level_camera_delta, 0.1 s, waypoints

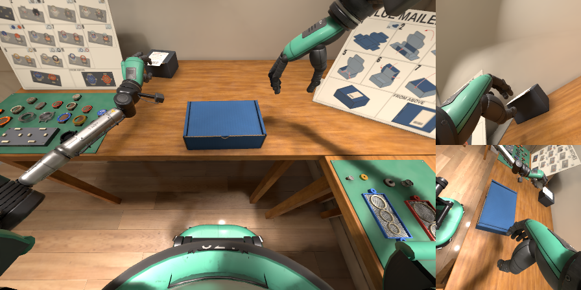R 193 225 328, 22 97 -6, -92 22 31, 60, tips 15 10 124, 21 84 125, 4 85 125, -13 85 122, -27 87 110. L -278 311 580, -1 48 88, 0 88 -48, 26, tips 15 -26 124, 24 -68 125, 6 -68 126, -10 -40 66, -22 -39 59. Base. Head 0 48. Camera 1272, 0 83 56, 100 0 0

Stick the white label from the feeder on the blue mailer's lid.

R500500500500501500499t500500500i500500500m500500500r500500500l500500500 L500503526498500500493t500496500i500501500m500503499r500500499l500500500 B500500500 E500499
